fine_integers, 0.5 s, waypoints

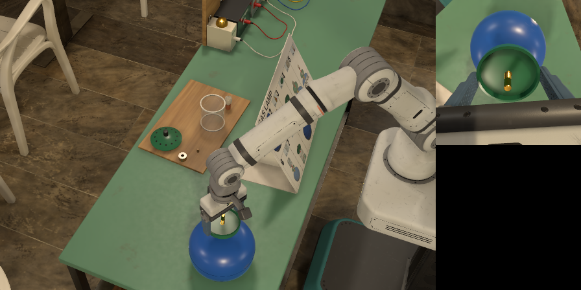R 486 443 196, 1 -1 -100, 50 87 0, 90. Base. Camera 227 1174 1414, 23 -60 -76, -93 -37 1
48618,44255,19581,8135,30240,-100,8983,0,0,0

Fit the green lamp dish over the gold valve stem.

48627,44254,19566,8276,30199,-67,10582,-7,0,0
